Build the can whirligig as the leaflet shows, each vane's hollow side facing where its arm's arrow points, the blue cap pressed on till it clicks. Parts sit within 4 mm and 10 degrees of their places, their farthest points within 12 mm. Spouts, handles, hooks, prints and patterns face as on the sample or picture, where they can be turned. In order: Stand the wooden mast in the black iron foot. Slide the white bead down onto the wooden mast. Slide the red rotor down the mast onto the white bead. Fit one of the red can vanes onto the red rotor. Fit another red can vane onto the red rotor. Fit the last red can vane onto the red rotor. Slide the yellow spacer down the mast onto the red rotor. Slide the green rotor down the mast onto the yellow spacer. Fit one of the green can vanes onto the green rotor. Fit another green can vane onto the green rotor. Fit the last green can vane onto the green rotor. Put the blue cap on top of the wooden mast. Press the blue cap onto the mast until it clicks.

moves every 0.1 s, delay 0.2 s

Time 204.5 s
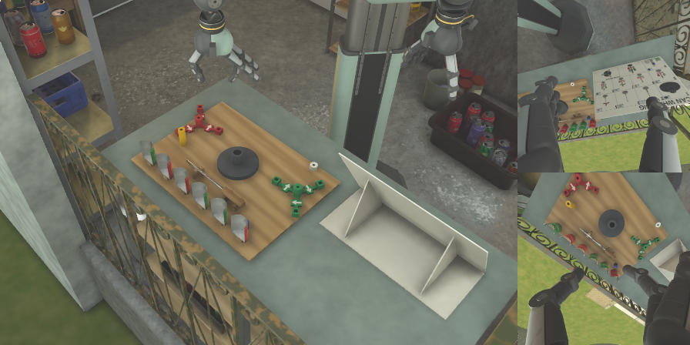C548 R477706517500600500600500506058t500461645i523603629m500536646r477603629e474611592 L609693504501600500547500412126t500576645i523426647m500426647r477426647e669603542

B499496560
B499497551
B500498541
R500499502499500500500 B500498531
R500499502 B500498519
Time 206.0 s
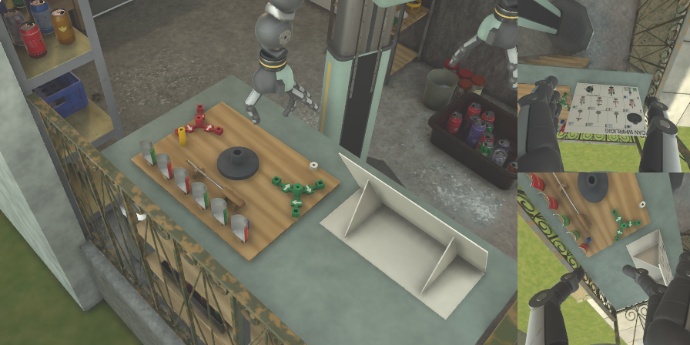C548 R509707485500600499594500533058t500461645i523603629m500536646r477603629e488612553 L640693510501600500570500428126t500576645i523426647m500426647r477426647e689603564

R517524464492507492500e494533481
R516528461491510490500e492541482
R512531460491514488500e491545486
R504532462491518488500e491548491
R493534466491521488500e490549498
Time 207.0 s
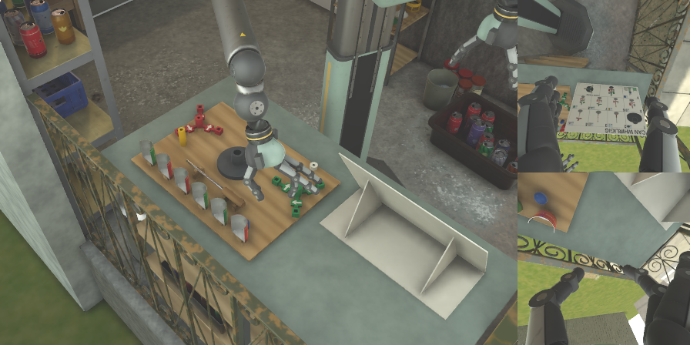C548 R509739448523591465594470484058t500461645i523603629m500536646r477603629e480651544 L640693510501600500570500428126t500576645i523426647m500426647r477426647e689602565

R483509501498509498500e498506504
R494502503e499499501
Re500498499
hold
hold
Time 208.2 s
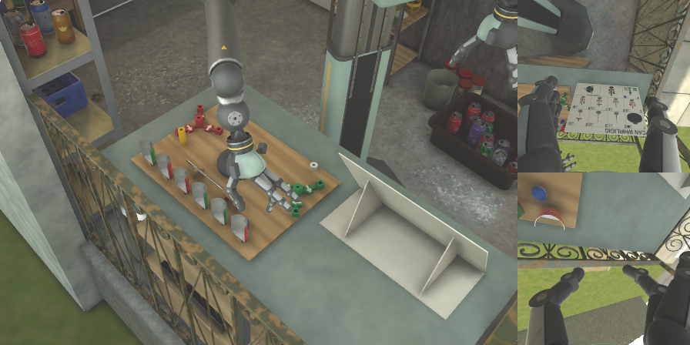C548 R499745446520588458588464468058t500461645i523603629m500536646r477603629e478661550 L640693510501600500570500428126t500576645i523426647m500426647r477426647e689603564

hold
R501499502499501500500
R502500500497502499500
R503500497496504497500
R504501494494506495500
R505502492492508494500
R506502491491510492500
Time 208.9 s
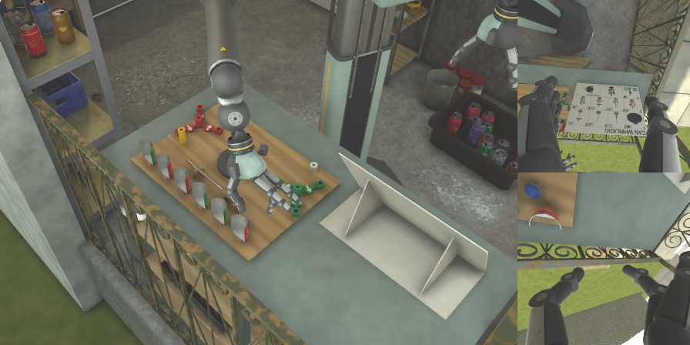C548 R500746445521586454586461466058t500461645i523603629m500536646r477603629e477664551 L640693510501600500570500428126t500576645i523426647m500426647r477426647e689603564

R506500489490511491500
R506500487488513490500
R506500487487516488500
R506498487487518486500
R504497487487520485500
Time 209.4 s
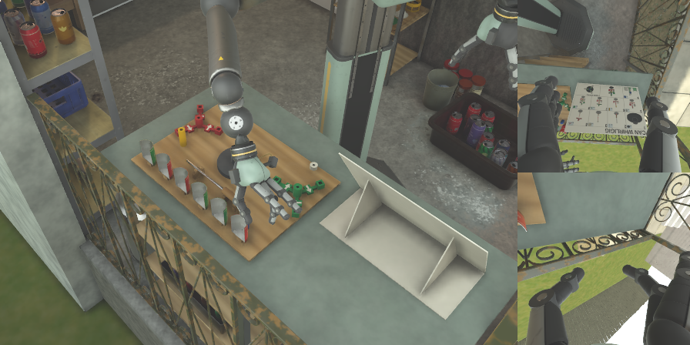C548 R503747438522573436571443459058t500461645i523603629m500536646r477603629e477676558 L640693510501600500570500428126t500576645i523426647m500426647r477426647e689603564

R503496489488521483500
R502497492488523482500e522548517
R500497495488525481500
R499499498490526479500
R498500502491526478500
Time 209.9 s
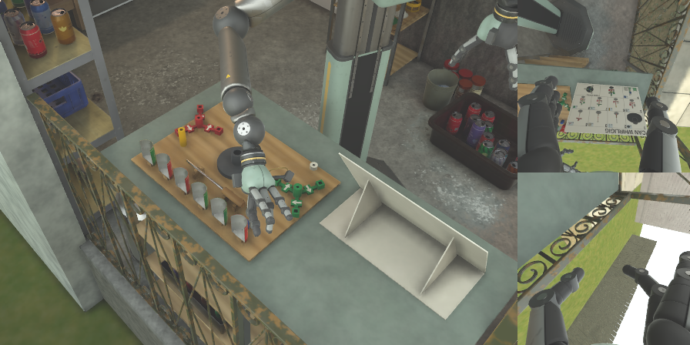C548 R504746430512551415532417455058t500461645i523603629m500536646r477603629e484699567 L640693510501600500570500428126t500576645i523426647m500426647r477426647e689603564

R498504506492526477500
R500507510493525477500
R502509513495525477500
R504512515496524476500e545531507
R507516517497523476500e546528505
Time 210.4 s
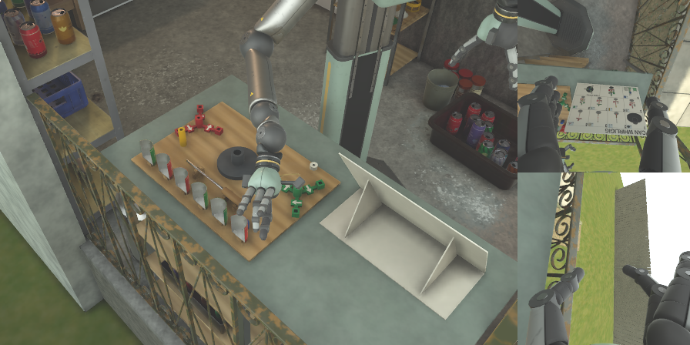C548 R503747430488538408479409465058t500461645i523603629m500536646r477603629e503721575 L640693510501600500570500428126t500576645i523426647m500426647r477426647e688603564

R510517519498521478500e543522504
R511516519499519479500e539517503
R513516519500517480500e537514502
R515516518501515482500e534511501
R515514515501513485500e529508499
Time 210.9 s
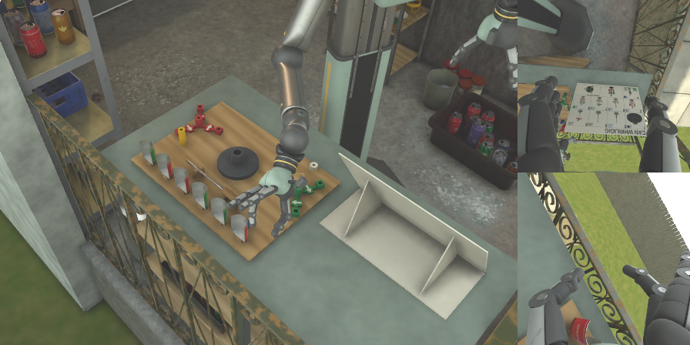C548 R506755439468543416431428490058t500461645i523603629m500536646r477603629e526735579 L640693510501600501570500428126t500576645i523426647m500426647r477426647e688603564

R514512514501511487500e525506499
R512509511501509489500
R509506508501506492500
R506503506500504496500
hold
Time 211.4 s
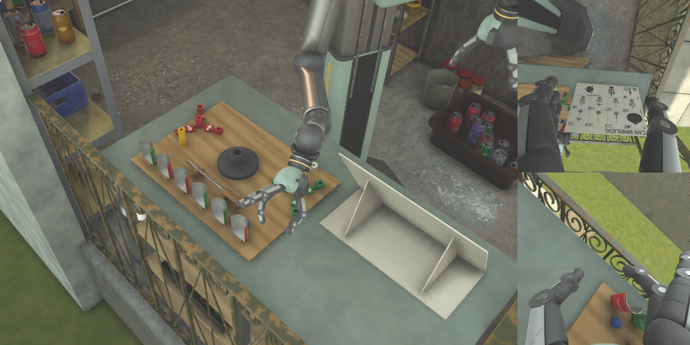C548 R513764447463555425412453509058t500461645i523603629m500536646r477603629e541739580 L640693510501600501570500428126t500576645i523426647m500426647r477426647e688603564

R500499502500500500500
R500499501
hold
hold
hold
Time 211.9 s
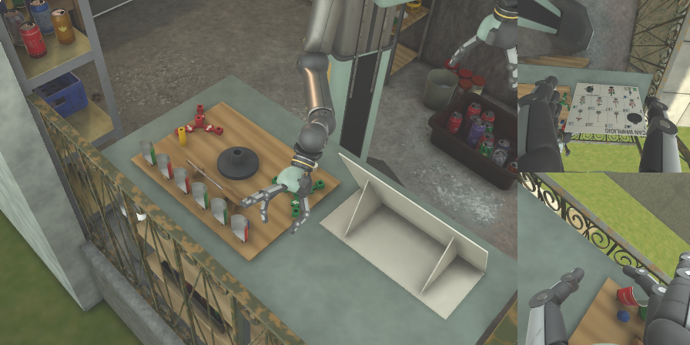C548 R515766449463558427410458513058t500461645i523603629m500536646r477603629e543740580 L640693510501600500570500428126t500576645i523426647m500426647r477426647e688603564

hold
R501499500
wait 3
R498497501500501499500
R490492500498504499500
R479485499497509498500e506500489
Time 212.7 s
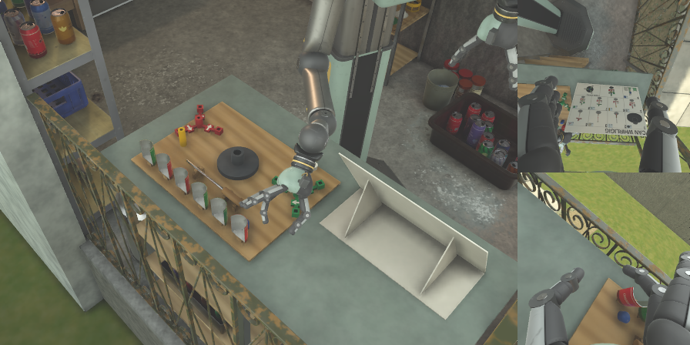C548 R515766448463558427410458513058t500461645i523603629m500536646r477603629e543740580 L640693510501600500570500428126t500576645i523426647m500426647r477426647e688603564

R467478500495514496500e510500483
R456473504494519494500e512499478
R448471510493523491500e514497473
R445472516492527489500e517495468
R449478522492528487500e519493464
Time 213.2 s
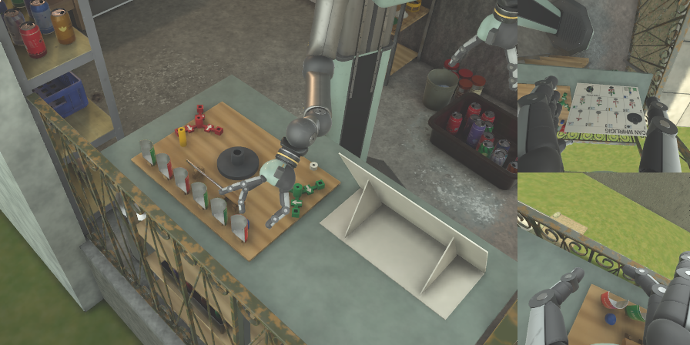C548 R498756449450556433413468538058t500461645i523603629m500536646r477603629e546740574 L640693510501600500570500428126t500576645i523426647m500426647r477426647e688603564

R457486525493526485500e520490461
R467493524495523484500e522486459
R479500520497519484500e522482457
R491507516499515484500e523479457
R502513513500512483500e522477459
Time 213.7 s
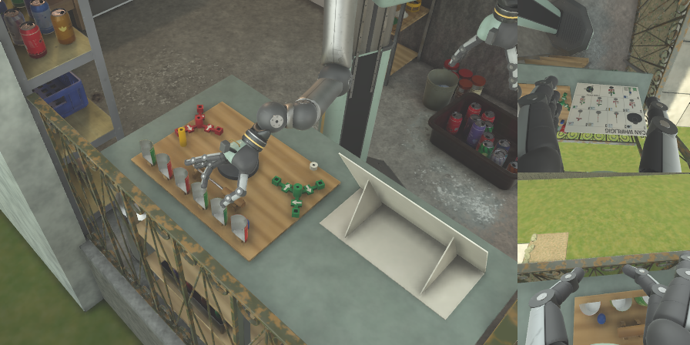C548 R473748460440564452436496576058t500461645i523603629m500536646r477603629e557735555 L640693510501600500570500428126t500576645i523426647m500426647r477426647e688603564

R512516510500510481500e521474460
R522518507500508480500e521472463
R529518503499506480500e519471468
R534517500499504481500e517471471
R537514497499502482500e514473475
